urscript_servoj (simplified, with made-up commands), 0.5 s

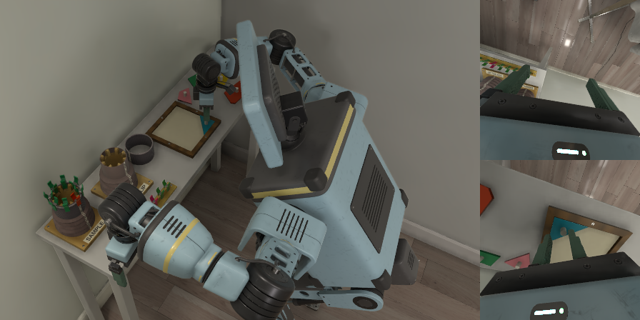R joints 133 47 -85 109 97 -98 39, 507 -217 57, 0 0 -100, -40 92 0, 32. L joints 51 133 3 99 135 -99 9, 370 470 281, 0 0 -100, 0 100 0, 110. Torso joints 235. Base. Camera 5 883 1267, 20 -61 -77, -93 -37 5
right: servoj([2.3251, 0.8158, -1.4784, 1.9000, 1.6935, -1.7057, 0.6821])
right: rq_move(180)
left: servoj([0.8837, 2.3144, 0.0558, 1.7295, 2.3501, -1.7340, 0.1565])
left: rq_move(0)
set_torso([0.235])
set_base([0.000, 0.000, 0.0000])

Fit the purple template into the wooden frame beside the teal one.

right: servoj([2.3428, 0.9951, -1.4857, 1.8153, 1.6819, -1.7339, 0.6748])
left: servoj([0.8842, 2.3152, 0.0566, 1.7278, 2.3510, -1.7355, 0.1558])
set_base([0.000, 0.000, -0.0003])
